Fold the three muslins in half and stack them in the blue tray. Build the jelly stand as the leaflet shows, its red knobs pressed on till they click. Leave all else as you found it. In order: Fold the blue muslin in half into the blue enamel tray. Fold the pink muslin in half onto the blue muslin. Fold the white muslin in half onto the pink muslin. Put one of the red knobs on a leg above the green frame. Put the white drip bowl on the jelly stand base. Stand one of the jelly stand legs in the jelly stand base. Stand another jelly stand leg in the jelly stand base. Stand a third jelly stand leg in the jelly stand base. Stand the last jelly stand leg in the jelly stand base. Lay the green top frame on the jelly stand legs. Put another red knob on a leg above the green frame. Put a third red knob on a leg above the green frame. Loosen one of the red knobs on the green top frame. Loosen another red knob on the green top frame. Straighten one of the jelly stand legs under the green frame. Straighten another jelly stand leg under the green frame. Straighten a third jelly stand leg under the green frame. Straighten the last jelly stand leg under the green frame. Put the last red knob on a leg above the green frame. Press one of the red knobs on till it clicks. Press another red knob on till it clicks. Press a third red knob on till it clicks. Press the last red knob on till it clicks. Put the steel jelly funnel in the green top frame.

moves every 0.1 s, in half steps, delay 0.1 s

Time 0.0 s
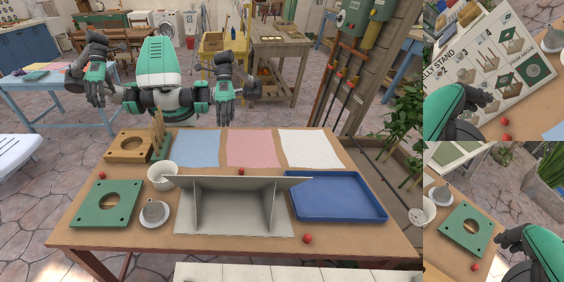C539 R393591438499600500497500400096t515488623i521606624m504606625r487607622l472604602e330594489 L506609426500600500502500600096t515512623i521394624m504394625r487393622l472396602e552616497

hold
B498502500
B494509500
B489518500
B483527500
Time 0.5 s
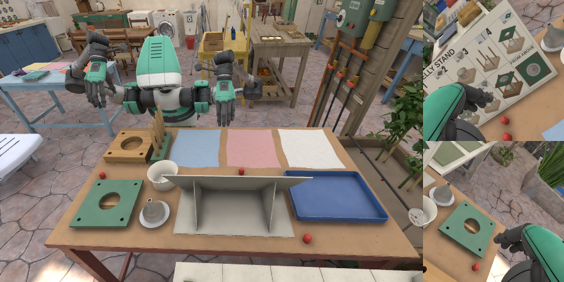C539 R395592440500600500497500400096t515488623i521606624m504606625r487607622l472604602e333594491 L509609428501600500502500600096t515512623i521394624m504394625r487393622l472396602e555616499

R508496505 B477535500
B473541500
B471545500
B470546501
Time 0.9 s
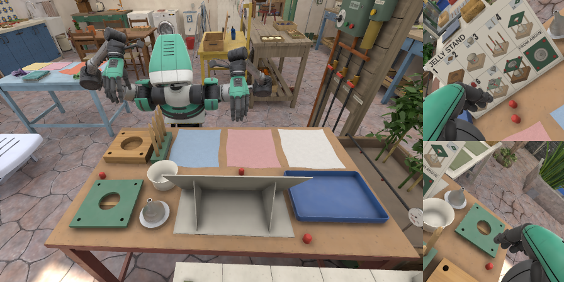C539 R412591450499600500497500400096t515488623i521606624m504606625r487607622l472604602e349594501 L526609438501600500502500600096t515512623i521394624m504394625r487393622l472396602e571616509

B469546501
B471544501
B473541500
L498498501 B477536500
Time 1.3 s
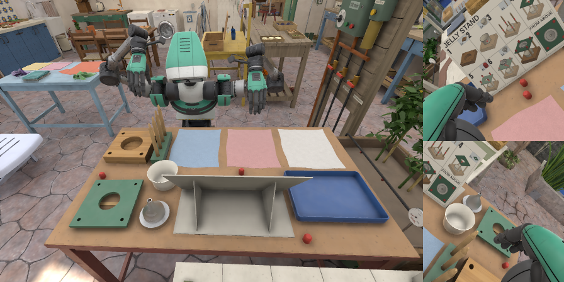C539 R431591462499600500497500400096t515488623i521606624m504606625r487607622l472604602e368594512 L545609450500600500502500600096t515512623i521394624m504394625r487393622l472396602e590616521

B481529500
B487520500
B493510500
hold
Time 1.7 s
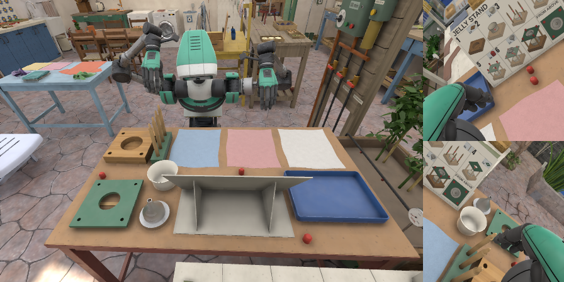C539 R440591468499600500497500400096t515488623i521606624m504606625r487607622l472604602e377594518 L554609456500600499502501600096t515512623i521394624m504394625r487393622l472396602e599616527

hold
hold
hold
hold
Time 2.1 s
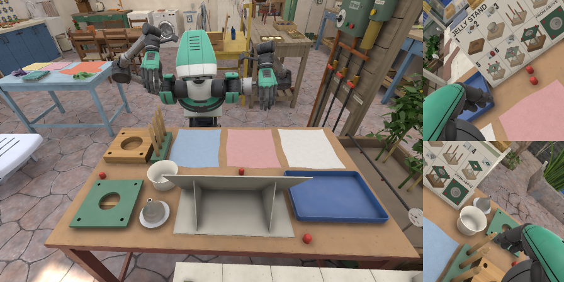C539 R439591467499600500497500400096t515488623i521606624m504606625r487607622l472604602e377594518 L553609455500600500502500600096t515512623i521394624m504394625r487393622l472396602e598616527

hold
hold
hold
hold
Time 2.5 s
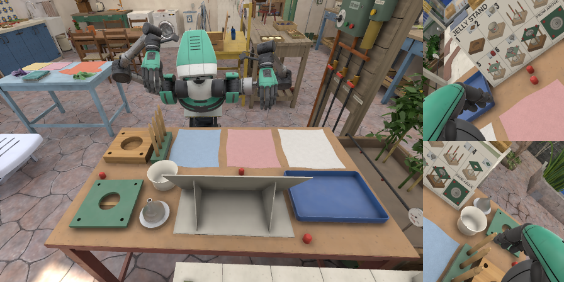C539 R439591467499600500497500400096t515488623i521606624m504606625r487607622l472604602e377594518 L553609456500600500502500600096t515512623i521394624m504394625r487393622l472396602e599616527

Ri501500500r500489501l500498501
Ri502500500m501500500r500458494l502476507
Ri502500500m502500500r502437467l506446496
Rm502500500r503450448l507440468
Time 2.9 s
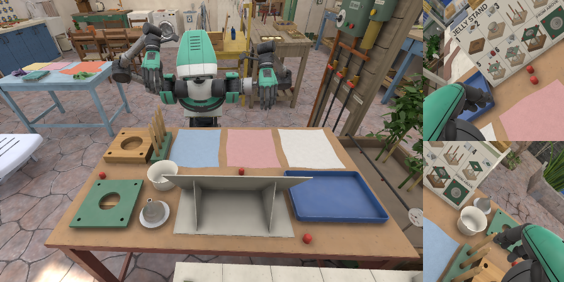C539 R439591467499600500497500400096t515488623i523605624m505606625r488561613l474576609e377594518 L553609456500600500502500600096t515512623i521394624m504394625r487393622l472396602e599616527

Rl505463455
Rl501490465
Rl500500486
Rr500501495l500501494
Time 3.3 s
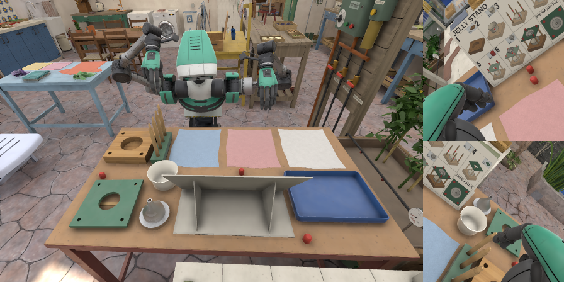C539 R439591467499600500497500400096t515488623i523606624m506606625r490539571l478539564e377594518 L553609456500600500502500600096t515512623i521394624m504394625r487393622l472396602e599616527

hold
Li501500500r500511501l500502501
Li502500500m501500500r500542494l502524507
Li502500500m502500500r502563467l506554496
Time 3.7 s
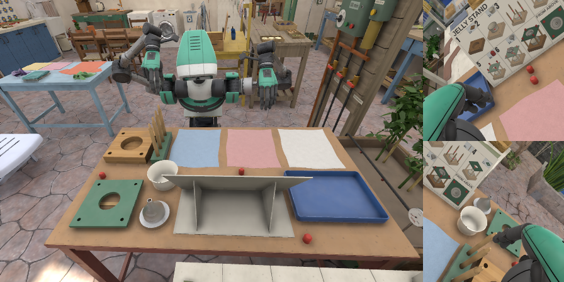C539 R439591467499600500497500400096t515488623i523606624m506606625r490540566l479539560e377594518 L553609456500600500502500600096t515512623i522395624m504394625r487401622l472398603e599616527

Lr503550448l507560468
Ll505537455
Ll501510465
Ll500500486
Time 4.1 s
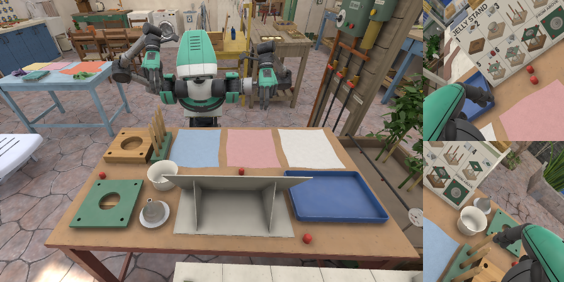C539 R439591467499600500497500400096t515488623i523606624m506606625r490540566l479539560e377594518 L553609456500600500502500600096t515512623i523394624m506394625r490461571l479462566e599616527

Ri500498501 Li501502501r500499495l500499494
R506500498t500506501i500491501m500494500 L489502500t500494501i500509501m500506500
R513504495t500511501i500486501m500488500 L474506499501502502500t500489501i500514501m500512500
R525512488t500512501i501488500m500488500 L452514497501504502500t500488501i500512500m500512500
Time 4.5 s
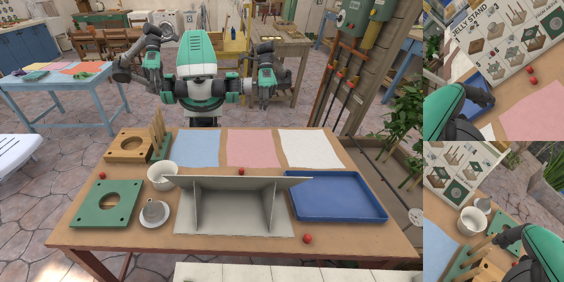C539 R440591467499600500497500400089t515494624i523596626m506600625r490540566l479539560e377594517 L551610456500600500503500600089t515506624i523404626m506400625r490460566l479461560e598616526

R535518484500502500500t500513500i501490500m500488500 L431522494500506504500t500487500i500510500m500512500
R543526479t500512500i500489500m500488500 L414532493500508504500t500488500i500511500m500512500
R549534477t500513500i500490500m500488500 L405538492500510506500t500487500i500510500m500512500
R547542478499502498500t500506500i500496500m500495500 L405542494500510506500t500493500i500502500m500503500e484490474
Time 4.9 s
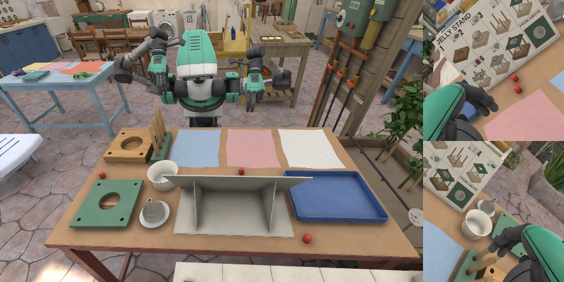C539 R449597463499600500496500400059t515510624i524582626m506584625r490540566l479539560e382593513 L535616454497600500508500600058t515491624i523418626m506416625r490460566l479461560e596615521

R541548480499502498500t500504500i500498500m500495500 L410544494500510506500t501475497i499510499m500511498r500500497l500500498
R531552481t500505500i500496500r500500499 L419546497500510506500t500498500i500502500m500503500r499500500l501500500
R524556484500502500500t501522496i499487498m500488497r500500497l500500498 L430548497501512508500t501486498i500510499m500510499r500500499l500500499
R515560488t500504500i500497500m500497500r500500499l501500500 L443550496500510506500t499510501i501497500m500498501r500500501l500500501
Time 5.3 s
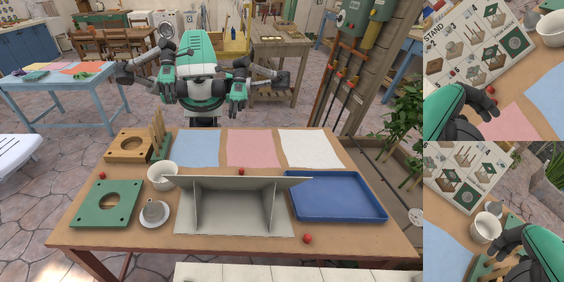C539 R456607459500600500495500400041t515520624i524575625m506577625r490540565l478539559e384595509 L518625453493600501515500599039t515478624i523424625m506423625r490460565l479461559e592614516

R507564491t500494500i500504500m500502500r500500501e486518497 L452552497
R502572493l500500501 L455554500501502502500r500500501e492504486
R498578494 L460558501t500504500
R498586494 L464558501
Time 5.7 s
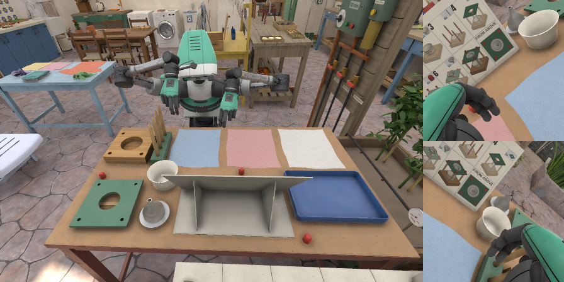C539 R456620457500600500495500400049t515515624i524579625m506579625r490540566l479539560e381598509 L510635453492600502518500598049t515485624i524421625m506421625r490460566l478461560e591616513

R498594494 L466562500
R496602495 L470564501
R494608496e479536495 L475568501
R493606498 L479564502
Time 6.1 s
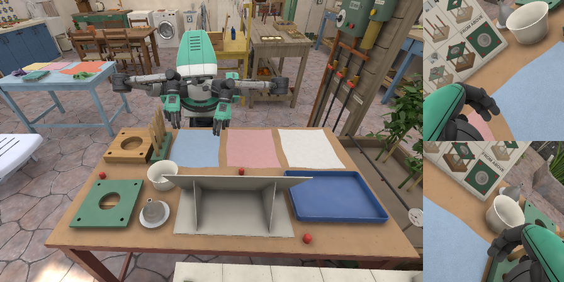C539 R456642456500600500495500400050t515514624i524579625m506579625r490540566l478539560e376608507 L502650453491600502518500598050t515486624i524421625m506421625r490460566l478461560e589619509

R494598500 L485560501
R494582502 L494548500
R494562500 L498536501
R496536500 L500520500
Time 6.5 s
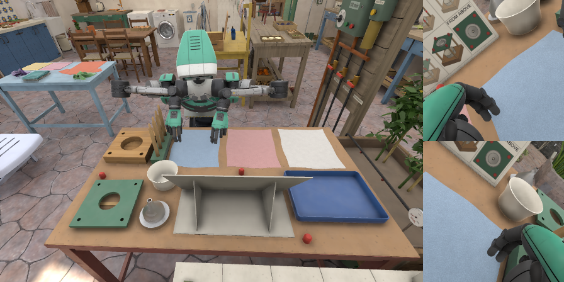C539 R454659455500600500495500400050t515514624i524579625m506579625r490540566l478539560e373614506 L500660453491600502518500598050t515486624i524421625m506421625r490460566l478461560e589622508

hold
hold
hold
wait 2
R501502502 L501502502
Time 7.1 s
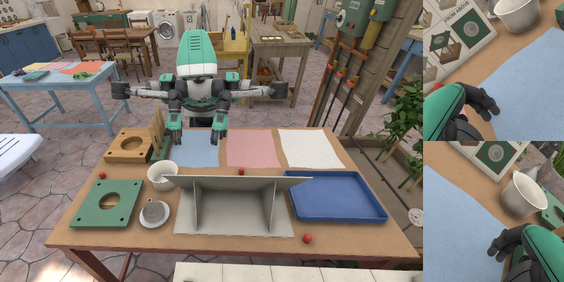C539 R454661455500600500495500400050t515514624i524579625m506579625r490540566l478539560e373615506 L500661453491600502518500598050t515486624i524421625m506421625r490460566l478461560e589623507

R501512502498500501500 L499510503497500499500
R499522503496500500500 L498522501497500497500e500496500
R499532503496500500500 L496532501497500497500e499502498
R499536503 L498534501
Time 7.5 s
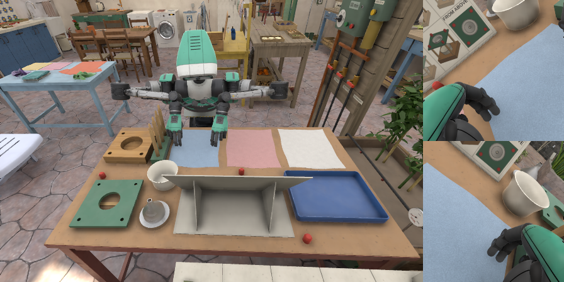C539 R454664455500600498495498400050t515514624i524579625m506579625r490540566l478539560e373616506 L500664453492600500518501598050t515486624i524421625m506421625r490460566l478461560e589623507

R498532501 L501532502
R500524500 L501526502
R501518502e502500499 L500518500
R501512502 L500512500
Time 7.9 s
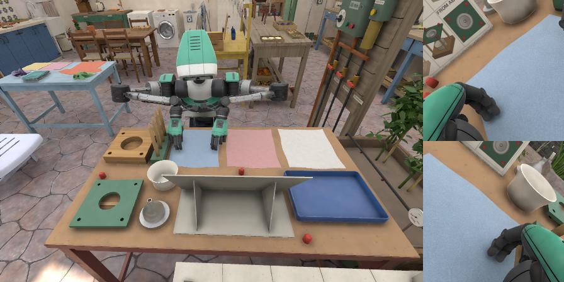C539 R454670455500600497494497400050t515514624i524579625m506579625r490540566l478539560e372618505 L500670453493600499518502598050t514486624i524421625m506421625r490460566l478461560e590625507

R500512500t500500501 L500514500
R499514498 Lm501500500
L500516500m501500500
Rt501499501
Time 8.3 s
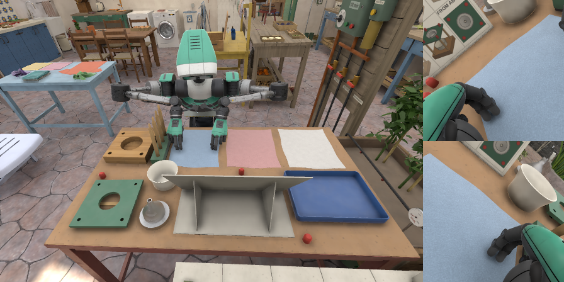C539 R454670456501600498494498400049t514515624i524579625m506579625r490540566l478539560e372618505 L500670453493600499518502598050t515486624i524421625m506421625r490460566l478461560e589625507

Lt501500501
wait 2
R498512501t501504500i500495500m500496500 L499512498t501496500i500505500m500504500
R498510501 L499510498
R499508498t501504500i500495500m500496500 L499508498i500505500
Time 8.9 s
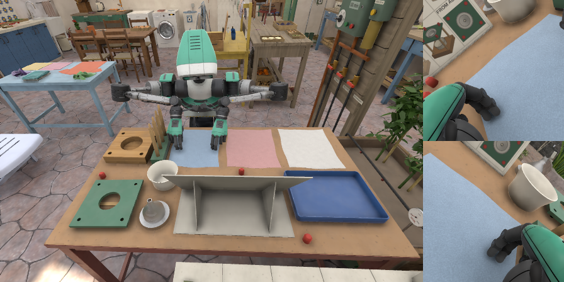C539 R454670456501600498494498400045t515516624i524576625m506576625r490540566l478539560e372618505 L500670453493600500518501598047t515485624i524425625m506421625r490460566l478461560e589625507

R499506498t500504500i500495500m500496500 L500506500t500495500i500505500m500505500
Ri500495500m500496500 Li500505500
Rt501505500i500495500m500496501 Li500505500m500505500
Ri500495500m500496501 Lt501495500i500505500m500505500
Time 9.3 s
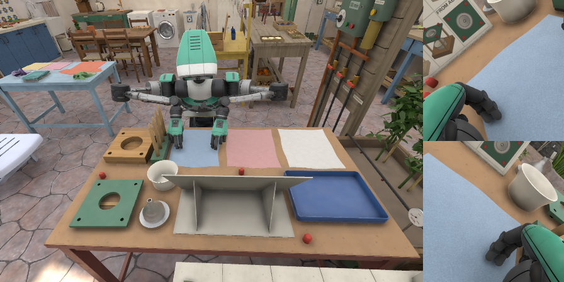C539 R454670456500600498494498400039t514516624i524570625m506571625r490540566l478539560e372618505 L500670453493600500518502598042t514485624i524431625m506425625r490460566l478461560e589625507

Rt501506500i500495500m500496500 L499506498t501494500i500505500m500505500
R499506496i500495500m500494500 Li500505500m500505500
Rt500507500i500495500m500495500 Lt501498500i500505500m500505500
Rt500502500i500495500m500495500 Li500505500m500505500
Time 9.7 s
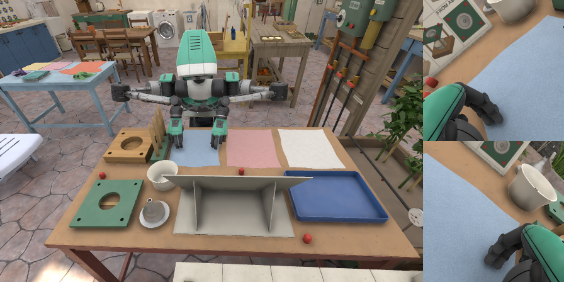C539 R454670456500600498495498400033t515517625i524563625m506565626r490540566l478539560e372618505 L500670453493600500518502598036t514484625i524437625m506429625r490460566l478461560e589625507

Ri500495500m500495500 Li500505500m500505500
Ri500495500m500495500 Li500505500m500506500
Ri500495500m500495500 Li500505500m500501500
Ri500495500m500494500 Li500505500
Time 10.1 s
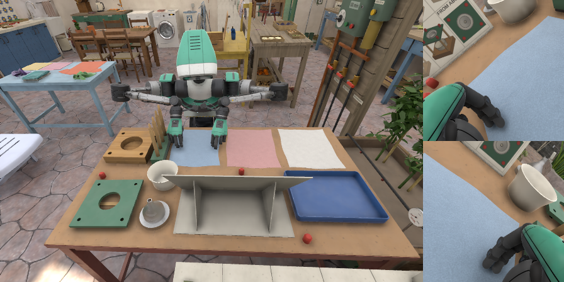C539 R454670456500600498494498400028t514516625i524557626m506559626r490540566l478539560e372618505 L500670453493600499518502598032t515484625i524443625m507432626r490460566l478461560e589625507

Ri500495500m500494500 Li500505500
Ri500494500m500494500 Li500506500
Ri500494500m500494500 Li500506500
Ri500494499m500494500 Lt500496500
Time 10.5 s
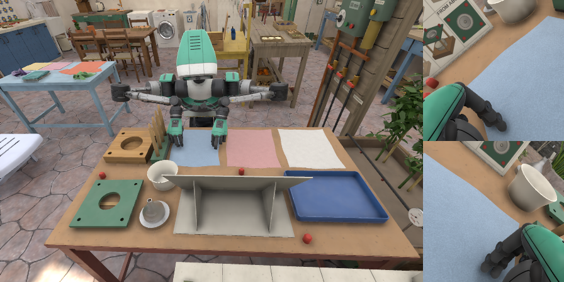C539 R454670456500600498494498400021t514516625i524550626m506552626r490540566l478539560e372618505 L500670453493600499518502598028t515484625i524450626m507431626r490460566l478461560e589625507

Rt501507499i500498499m500498499 Lt502476495i497509496m499511496r500500499l501500499
Rt502527494i497491496m499490494r500500499l500500499 Lt504457485i494516492m499520492r500500497l501500497
Rt505545484i494483491m498481488r500500497l501500497 Lt507446473i493521487m499525487
Rt507554472i493480487m498478484 Lt506459477i492520488m499518492r500500497l501500497
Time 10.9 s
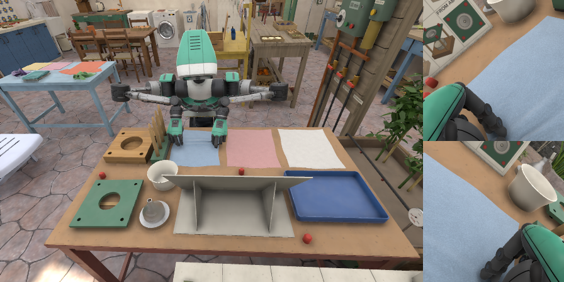C539 R454670456500600498494498400000t515534622i521541622m505541621r490540565l479539559e372618505 L500670453493600500518502598000t514456618i522456623m504448618r490460564l479461557e589625507

Rt507542476i493482488m498483489r500500497l501501497 Lt507471483r500500497l501500498
Rt500495503i502504501m501508506r500500503l500500502 Lt507477486m501510497r500500497l500500498
Rt500497504i502503501r500500503 Lt506474484m500513495r500500497l500500498
Rt500500503i501502501 Lt506473482m499514494r500500497l500500498
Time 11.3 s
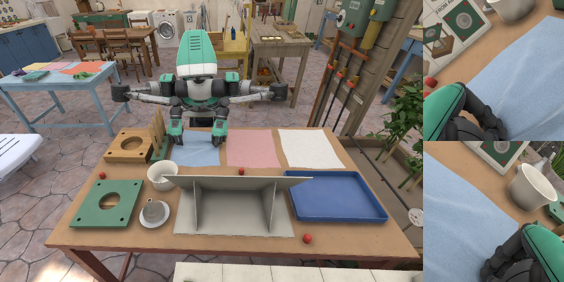C539 R454670455500600497494497400000t516537623i524546624m505541622r490540565l479539559e372618505 L500670453493600499518502598000t515451617i523457623m506451619r490460560l479461555e589625507

Rt499503501 Lt506472481m498515493l500499498
Rt499504501 Lr500499498l500499498
R500500500t499504501 L500500500m500514492
Rt499505500 Lt506472481l500499499
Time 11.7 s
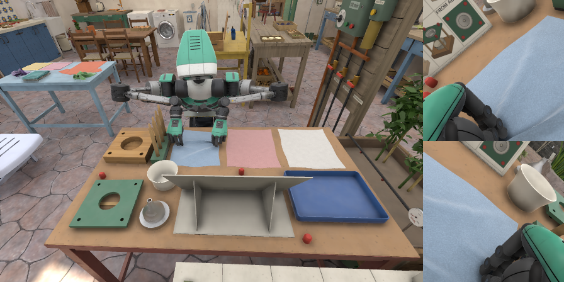C539 R454670456500600497494497400000t516539625i525548625m506545624r490540566l479539559e372618505 L500670453493600499518502598000t515450617i523457623m505453620r490460558l479460552e589625507

Rt499507499 Lr499499499l500499499
Rt499511498i498497499m501500500
Rt502527488i495487494m499491494r500501498l500500499 Lm500514491r500499499l500499499
Rt505543473i491478488m497482487r500500497l500500497 Lr500498499
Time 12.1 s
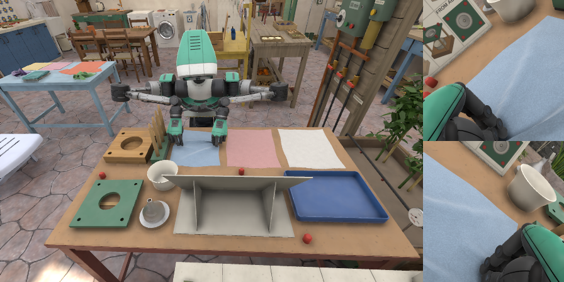C539 R454670456500600497494497400000t516542626i524549625m506545624r490540565l479539559e372618505 L500670453493600499518502598000t515449618i523457623m505453620r490459557l478458551e589625507

Rt507549463i490473484m496478483l501500497
Rt507546465m497480485r500500497
Rt508538470i490476485m498487490r500500497l501501498
Rt508536471i490477486r500500497l500500498
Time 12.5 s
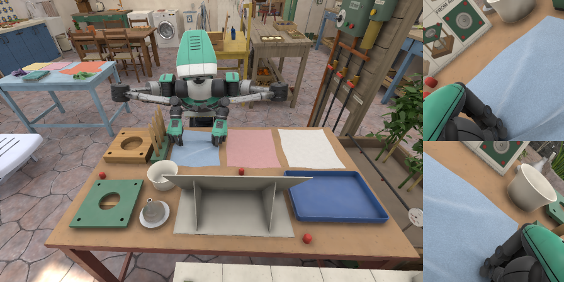C539 R454670456500600497494497400000t515553620i524546624m505538619r490540562l479539556e372618505 L500670453493600500518502598000t515449617i523457623m505453620r490457556l478458551e589625507

Rr500500497l500500498
Rt500490504i500505502m501513506r499501498l500501498
R500500500r499501501l500501501 L500500500
Rr500500504l500500503
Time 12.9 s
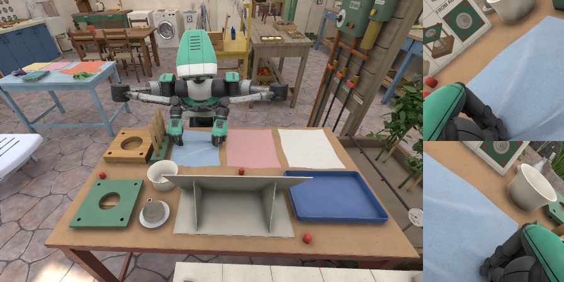C539 R454670456500600497494497400000t515551622i524550626m505540619r490541559l479540554e372618505 L500670453493600500518502598000t515449617i523457623m505454620r490457556l478458551e589625507

Rt508539469i489472484m498484490r500501500l501500500
Rr500501497l500501498
Rt508537470r500500497l500500498
Rt508535472i491478486r500501497l500500498
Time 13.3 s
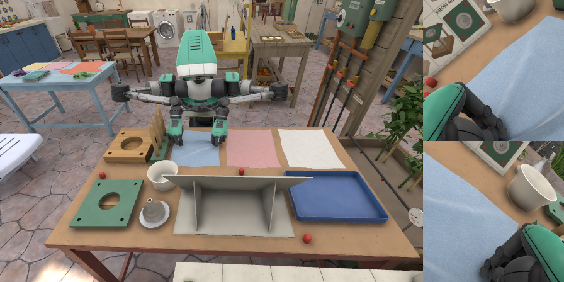C539 R454670456500600497494497400000t515555620i524545624m505537619r490541559l478541553e372618505 L500670453493600500518502598000t515449617i523457623m505454620r490457556l478458551e589625507

Rm498487490l500501498
Rt500488505i501505501m501514506
Rt500490505i501506501m500513505r500500503l501499502
Rt500497502i501502500m500509503
Rt500506497i499495498m499504501r499501498l500501499
